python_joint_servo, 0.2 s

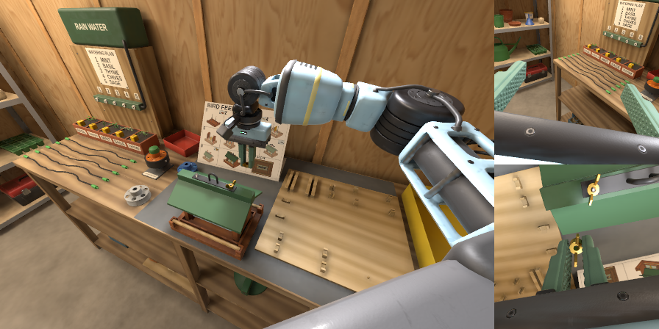R joints 108 28 -92 83 -82 94 -86, 509 -146 264, 0 0 -100, 63 78 0, 14. L joints 2 40 74 139 -113 79 -7, 285 556 436, 98 19 -9, 17 -97 -17, 110. Torso joints 516. Base. Head -16 38. Camera 97 -24 593, 76 -22 -62, -28 -96 0
right.servo_j([1.878, 0.486, -1.602, 1.446, -1.426, 1.634, -1.500])
right.gripper.move(0.014)
left.servo_j([0.039, 0.696, 1.293, 2.425, -1.974, 1.385, -0.115])
left.gripper.move(0.110)
torso.move(0.516)
base.move(0.000, 0.000, 0.000)
head.move(-0.286, 0.664)

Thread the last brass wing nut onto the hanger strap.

right.servo_j([1.879, 0.330, -1.584, 1.284, -1.426, 1.655, -1.668])
right.gripper.move(0.000)
left.servo_j([0.039, 0.696, 1.294, 2.424, -1.972, 1.385, -0.116])
